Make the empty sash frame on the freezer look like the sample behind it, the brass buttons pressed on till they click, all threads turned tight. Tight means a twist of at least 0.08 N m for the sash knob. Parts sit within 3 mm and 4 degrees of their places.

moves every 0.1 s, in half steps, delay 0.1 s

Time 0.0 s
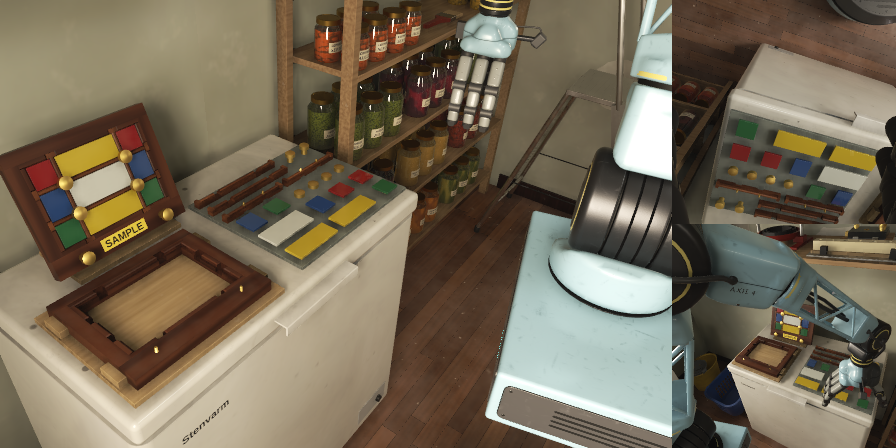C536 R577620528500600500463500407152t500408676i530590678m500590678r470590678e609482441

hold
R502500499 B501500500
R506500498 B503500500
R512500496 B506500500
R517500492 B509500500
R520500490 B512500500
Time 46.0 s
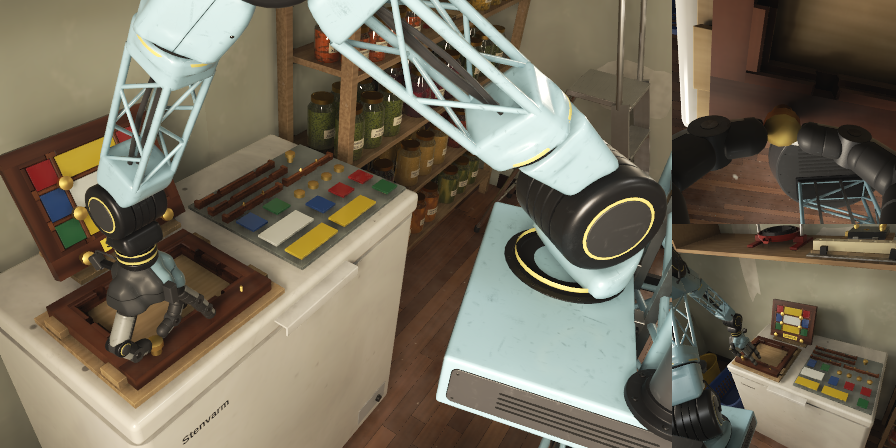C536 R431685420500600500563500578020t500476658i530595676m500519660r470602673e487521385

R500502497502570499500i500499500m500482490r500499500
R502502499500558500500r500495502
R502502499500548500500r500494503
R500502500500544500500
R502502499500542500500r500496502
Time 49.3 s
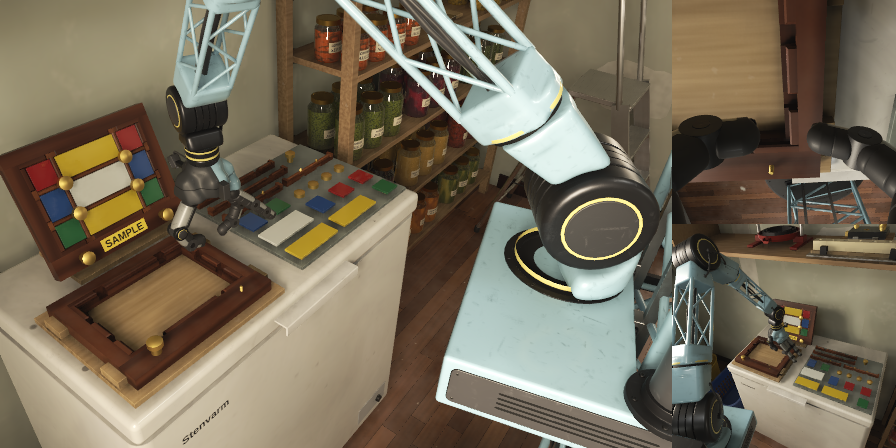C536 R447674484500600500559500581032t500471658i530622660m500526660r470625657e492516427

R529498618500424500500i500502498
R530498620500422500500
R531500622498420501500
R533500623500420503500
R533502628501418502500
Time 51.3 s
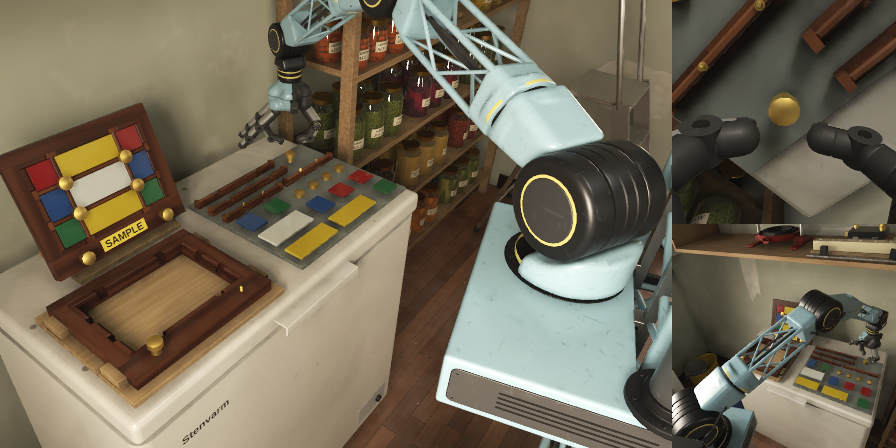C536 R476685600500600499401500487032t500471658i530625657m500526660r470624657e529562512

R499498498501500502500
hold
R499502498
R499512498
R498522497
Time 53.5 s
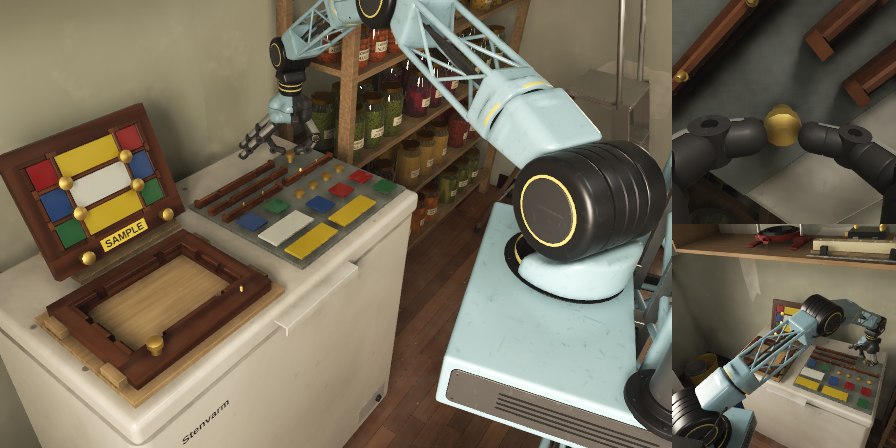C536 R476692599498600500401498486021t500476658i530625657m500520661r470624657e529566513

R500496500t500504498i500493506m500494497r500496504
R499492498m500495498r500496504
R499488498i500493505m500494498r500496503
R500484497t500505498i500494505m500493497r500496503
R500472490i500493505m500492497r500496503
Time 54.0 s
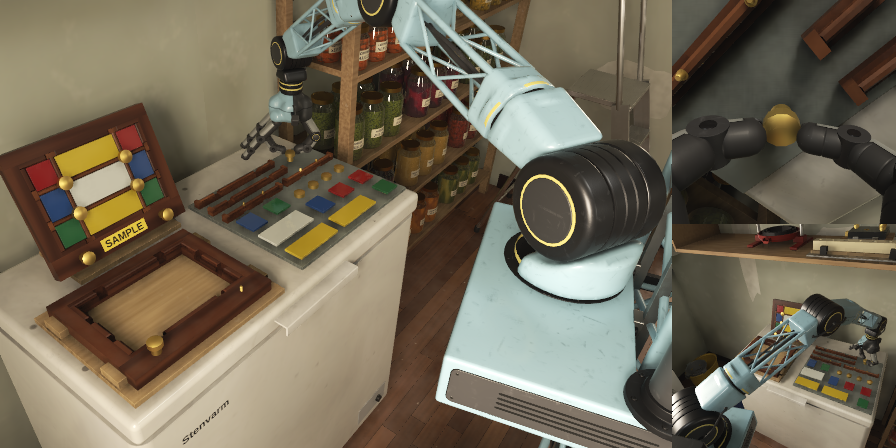C536 R476691599497600500401497486020t500476658i530615665m500519660r470618663e529564513

R498458477500498500500t500506497i500494504m500491496r500493505
R494450445500486500500t500507497i500497502m500490496r500493505
R491452409500470500500i500496502m500489495r500494504
R488460381500446500500t500508496i500495503r500494504
R487466370499428498500t500509496i500495503m500487494r500494503
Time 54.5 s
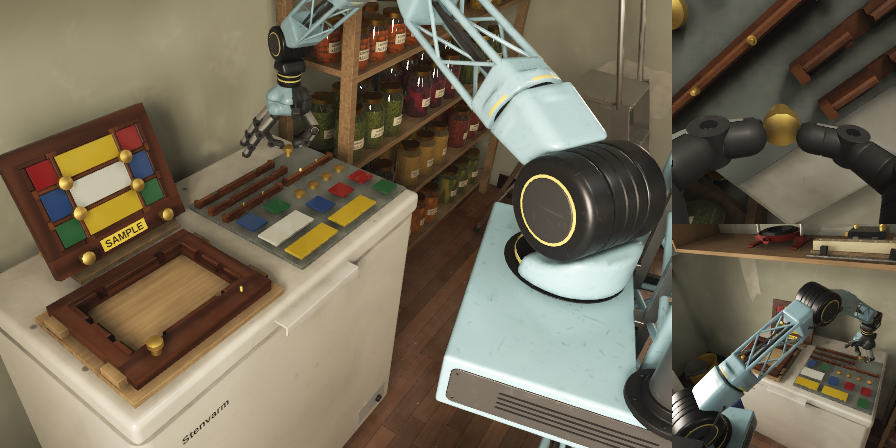C536 R474681586497600500404497473020t500476658i530608670m500519661r470610668e531545506

R485476364499416498500i500494503m500487493r500494503
R484480362499410498500i500494503m500486493r500494503
R485484361499408498500t500510495i500494503m500485492r500492504
R487486362499410498500i500494503r500493504
R487490362497410500500
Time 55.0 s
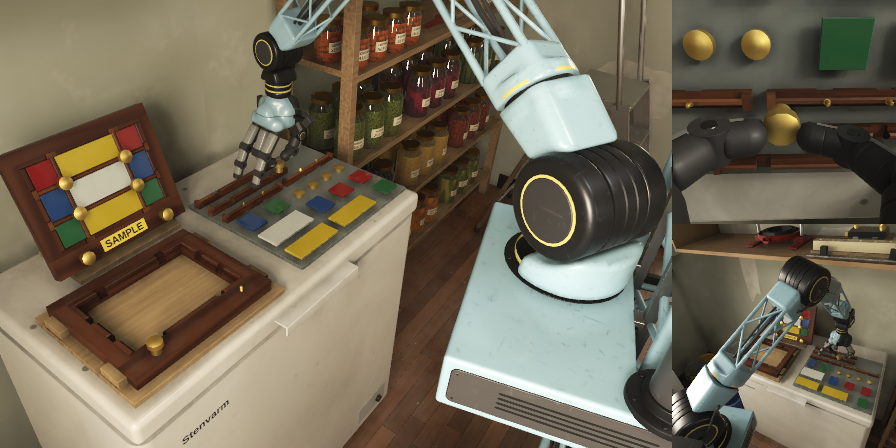C536 R471676552499600499448499414020t500476658i530599674m500519661r470600674e536526496

R487492362497410500500r500497502
R487492362500410500500
R485494364500410500500
R484496362500410500500
R487498362499412498500
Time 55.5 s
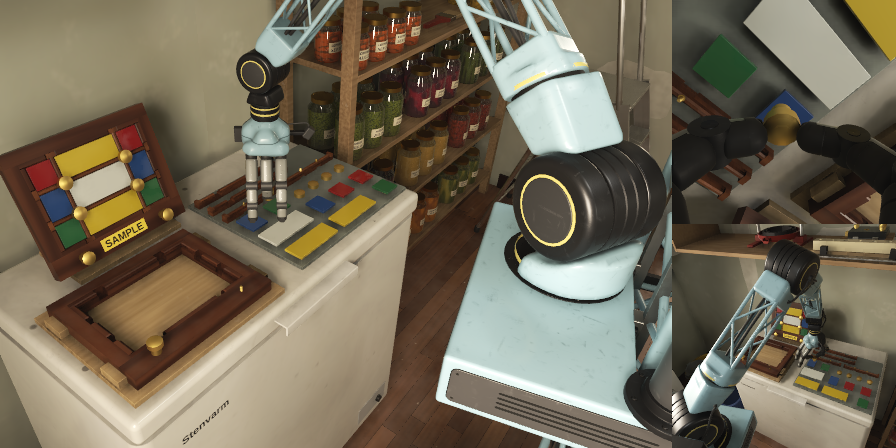C536 R468674517500600500525500403020t500476658i530596676m500519661r470596676e537517488

R487498362499412498500
R485500361498412501500
R487502362498412501500
R488504364498418501500
R487508370498434501500
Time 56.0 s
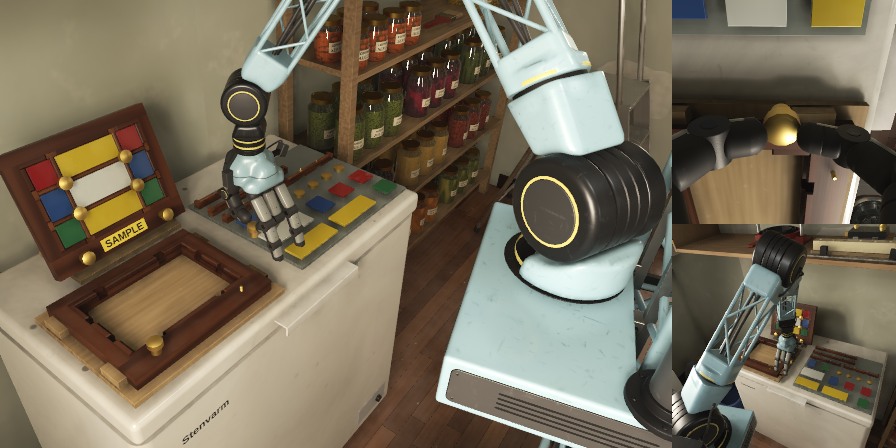C536 R464675479500600500589500454020t500476658i530596676m500519661r470596676e532513480

R488512381498456501500
R491518409499478498500
R493520438499492498500
R497514470
hold
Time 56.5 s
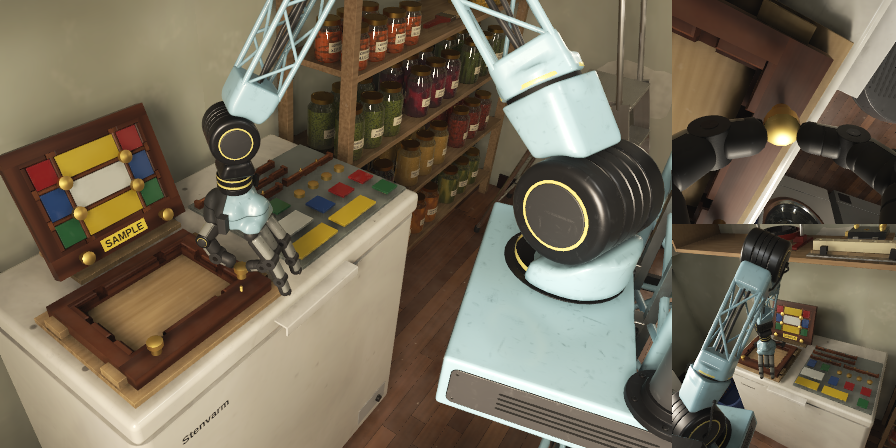C536 R462678459501600500597499475020t500476658i530596676m500519661r470596676e523513474

hold
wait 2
R500500500
hold
R500502500
hold
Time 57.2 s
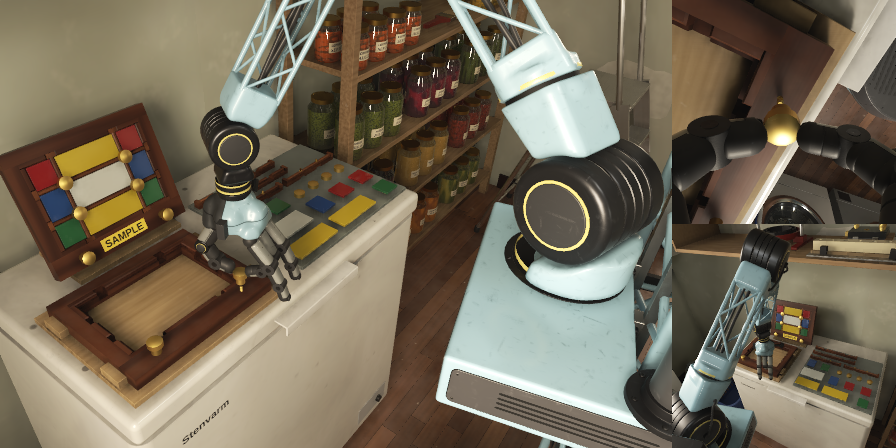C536 R462679458501600500597499474020t500476658i530596676m500519661r470596676e523513474

hold
hold
R498506501501500502500
R500512503
R500514503
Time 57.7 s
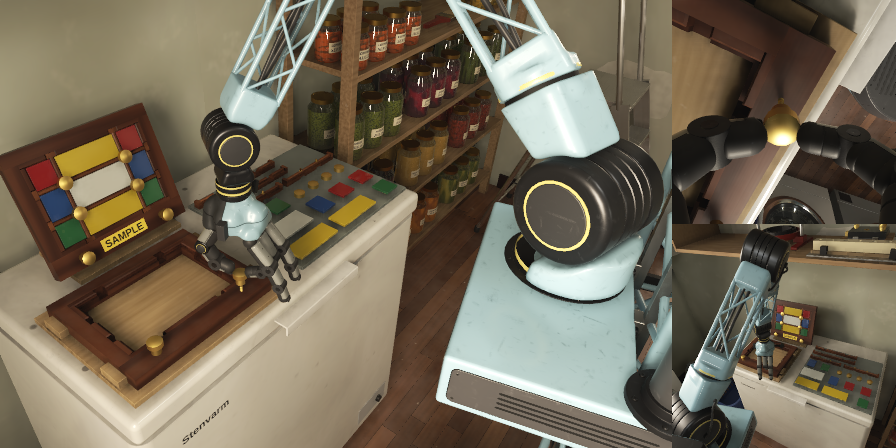C536 R462680459500600500597500474020t500476658i530596676m500519661r470596676e522514474

R500512503
R500512500
R500512500
R500510500
R500506500
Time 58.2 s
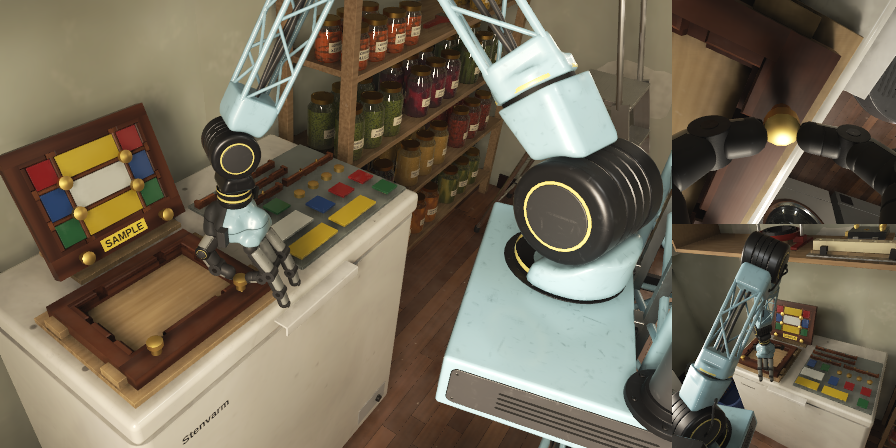C536 R462683459500600500597500474020t500476658i530596676m500519661r470596676e520516474

R502504499
hold
R500502500
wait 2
R499504498500512500500
R500506497500528500500
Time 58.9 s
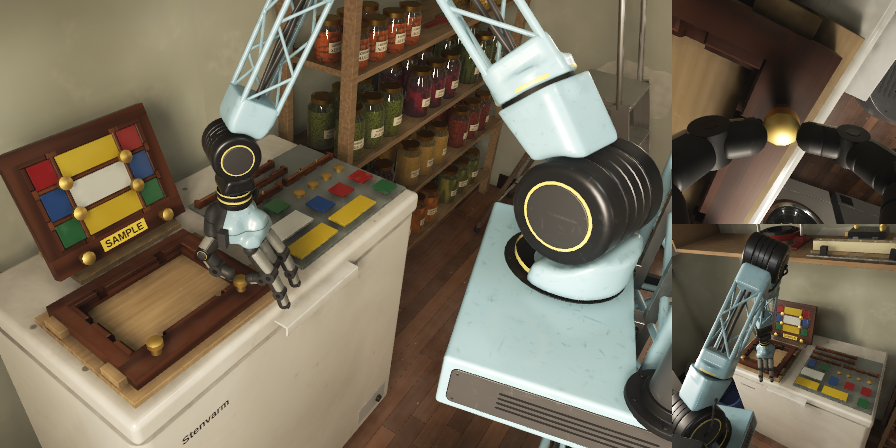C536 R462684459500600500596500472020t500476659i530596676m500519661r470596676e520516474

R500506497500552500500
R500506497500572500500
R500506497500592500500
R500506497500608500500
R500506497500618497500e462486436
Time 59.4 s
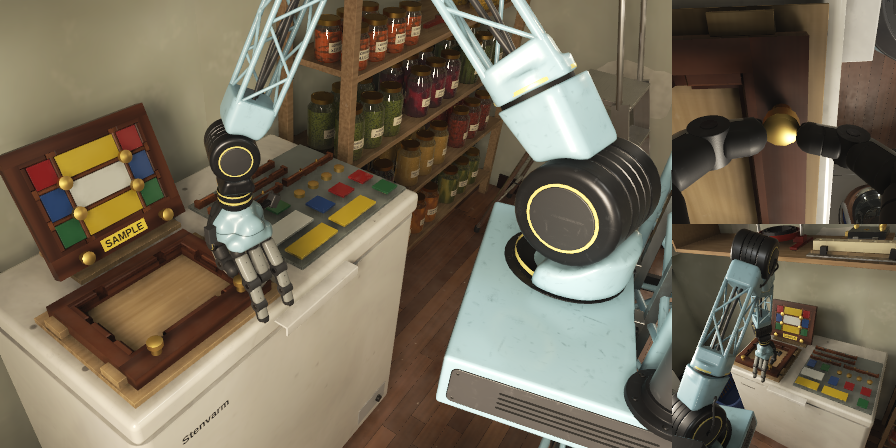C536 R461684459499600500550501414020t500476658i530596676m500519660r470596676e515512464

R500506497500622497500
R500506497502624499500
R500506497500624500500
R502506499500624500500
R503506498499624498500
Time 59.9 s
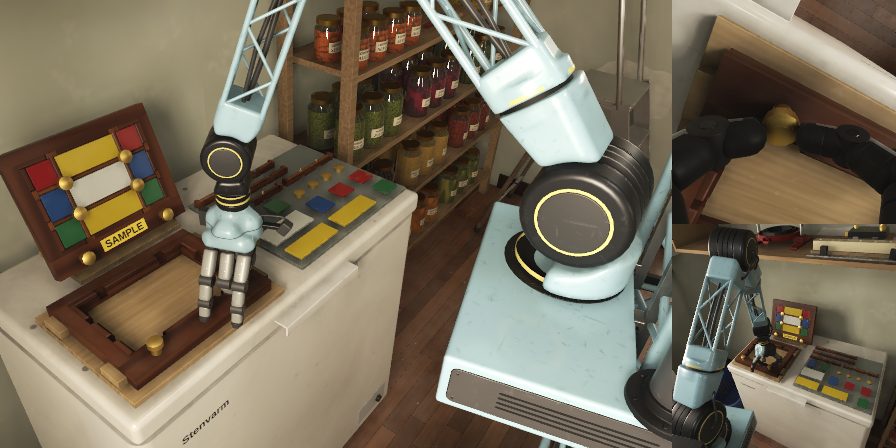C536 R461684459500600500458500409020t500476658i530596676m500519660r470596676e508509450

R503506498499624498500
R503506498499624498500
R503506498500624500500
R504506495502622499500
R504506495502622499500
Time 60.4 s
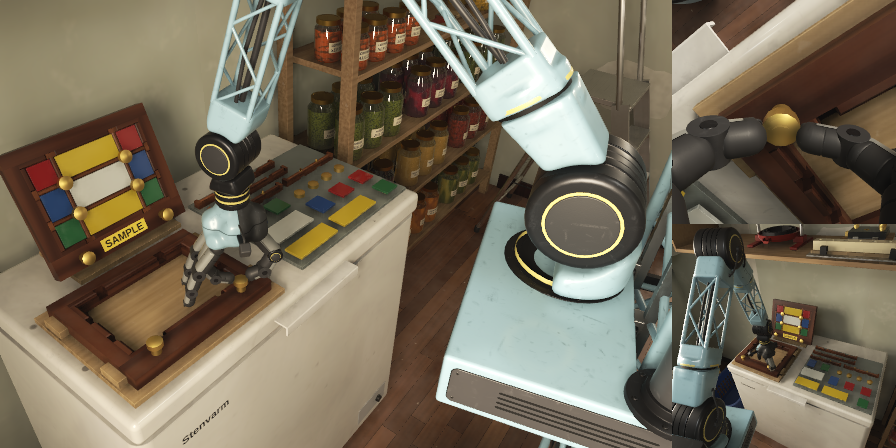C536 R461684459500600500400500504020t500476658i530596676m500519660r470596676e503509439

R504506495499624498500
R504506495500624500500
R502506493500624500500
R502506493500622497500e469512436
R501506494499622498500
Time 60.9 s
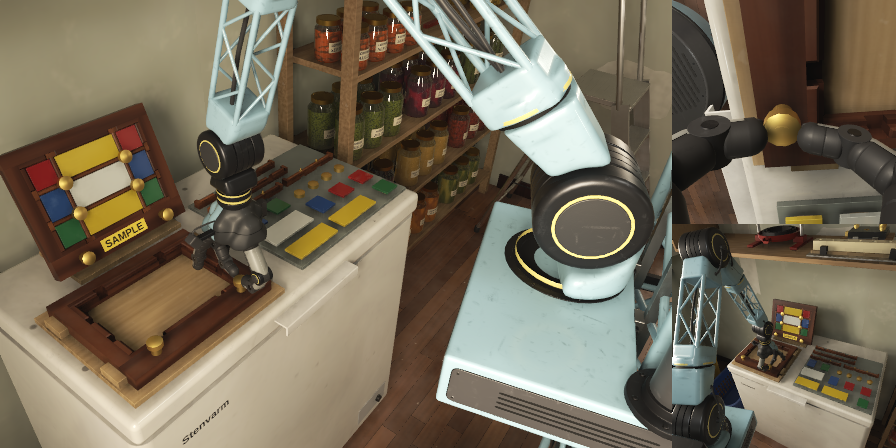C536 R461684459500600499455501589020t500477658i530596676m500520660r470596676e497510426

R501506494500624497500
R501506494502624499500
R501506494502620499500
R501506494500614500500
R501506494500610500500
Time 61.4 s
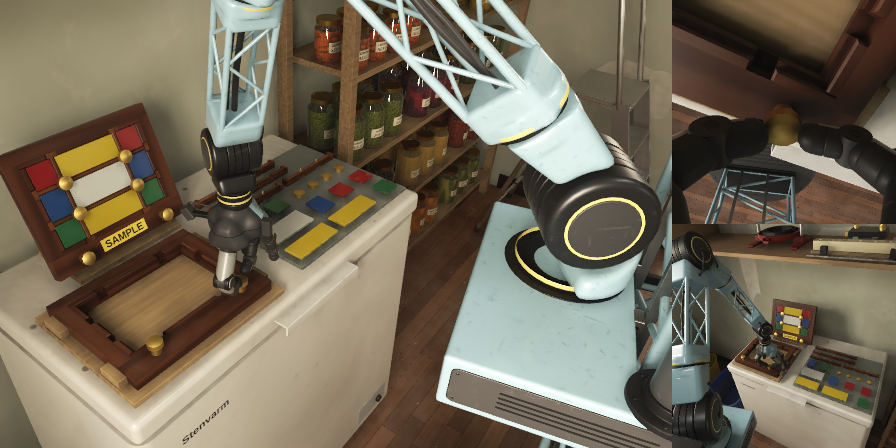C536 R461684459499600500545500589020t500477658i530596676m500520660r470596676e491514412

R501506494500608500500
R501506494500608500500e475530436
R499506496499606498500
R499506496499604498500
R501506494500600500500
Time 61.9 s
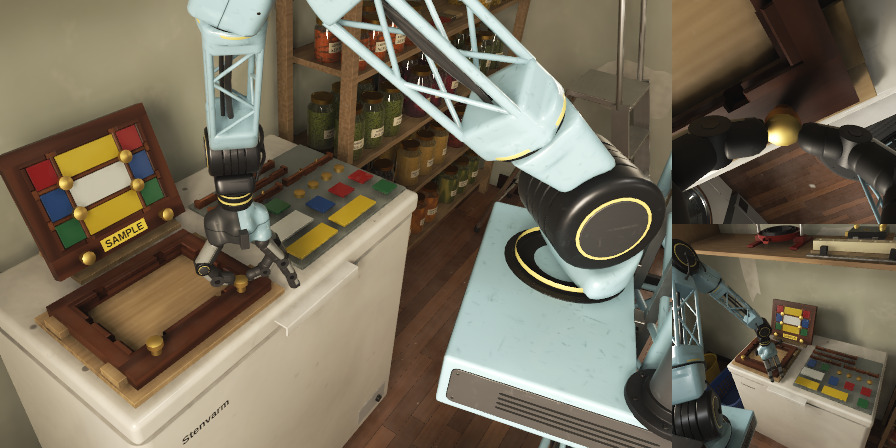C536 R461684459499600500600501509020t500477658i530596676m500520660r470596676e486520397

R502506496502600499500
R500506497502592499500
R500504497500578500500
R500504497500554500500
R500504497499528498500
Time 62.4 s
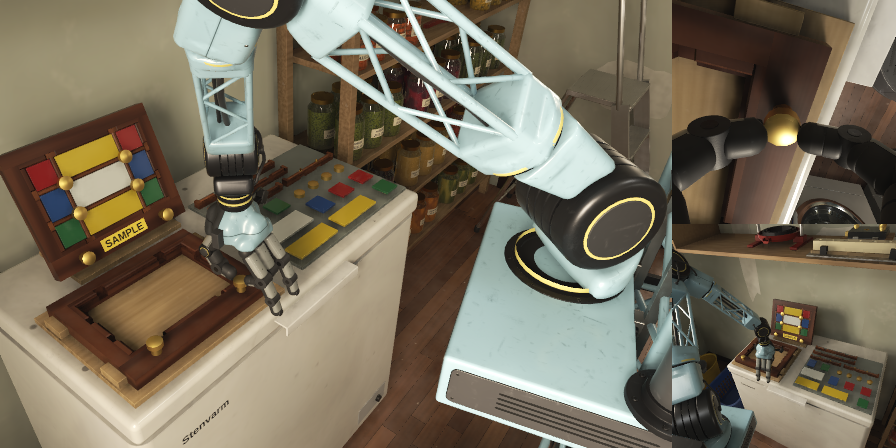C536 R461684459500600501585501447020t500476658i530596676m500519660r470596676e483525388

hold
hold
hold
R500500500500500500500
hold
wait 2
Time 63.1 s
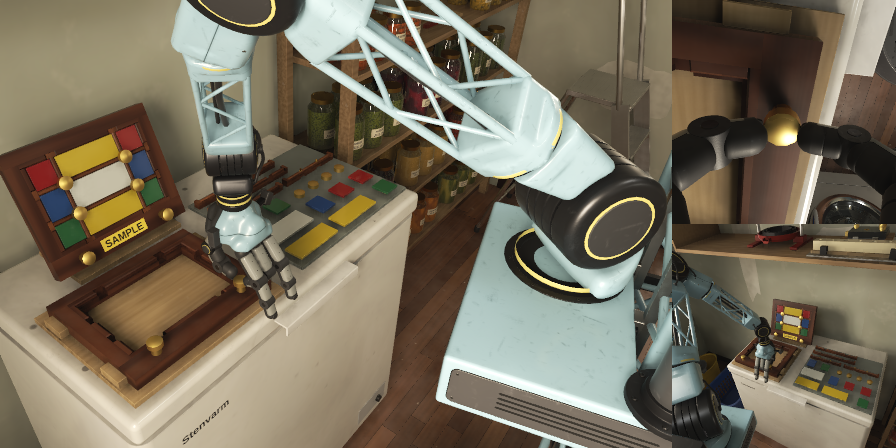C536 R461684459500600501584500446020t500476658i530596676m500519660r470596676e483526387

R500504500500498500500t500506497i500499500m500491496
R500506497500494500500t500501500i500499500m500498500
R500506497500490500500t500499500i500501500m500501500
R500506497500486500500i500501500
R500506497500472500500t500499500m500502500
R500504500498452501500t500498501m500502501
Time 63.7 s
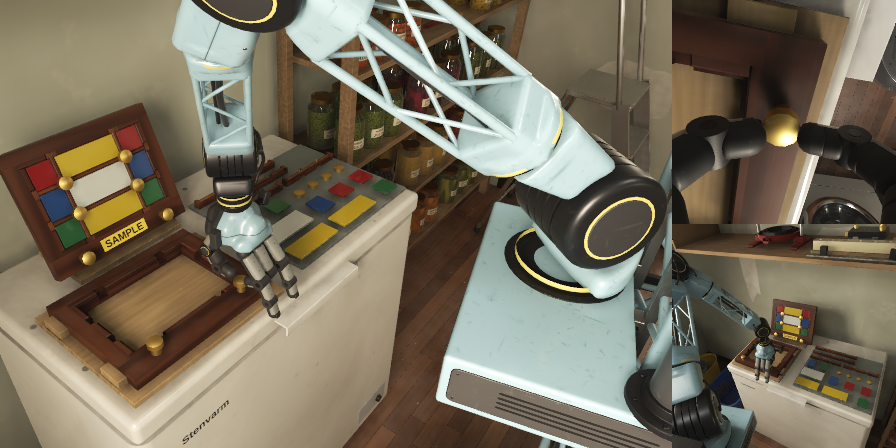C536 R461684458500600501590501455021t500475658i530596676m500520660r470596676e483525389

R500502500497428500500t500495501m500505501
R501502502499412498500t500494500i500513493m500507500r500513493
R500500500500406500500i500517490r500517490e514478539
R500498500500404500500t500499500i500520487m500502500r500516490
R501498502498400501500t500501500i500516489r500515489
